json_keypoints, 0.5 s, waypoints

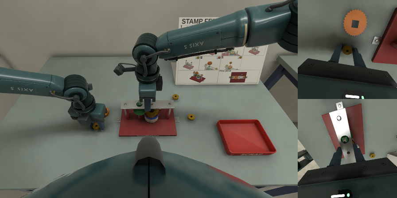R 424 5 113, 0 0 -100, 100 1 0, 35. L 386 204 16, 0 0 -100, -11 -99 0, 36. Base. Head 0 50. Camera 107 0 511, 64 0 -77, 0 -100 0
{"right": {"points": [423.9, 4.7, 232.6, 396.2, 4.2, 112.6, 451.2, 4.9, 112.5]}, "left": {"points": [386.7, 204.4, 135.6, 383.2, 176.7, 15.6, 389.1, 232.1, 15.5]}, "base": [0.0, 0.0, 0.000], "head": [0.000, 0.871]}

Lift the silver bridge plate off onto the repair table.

{"right": {"points": [437.8, -40.0, 284.7, 415.3, -40.3, 164.8, 459.9, -39.7, 164.7]}, "left": {"points": [388.3, 195.7, 175.9, 383.4, 168.1, 56.0, 392.2, 223.1, 55.9]}}
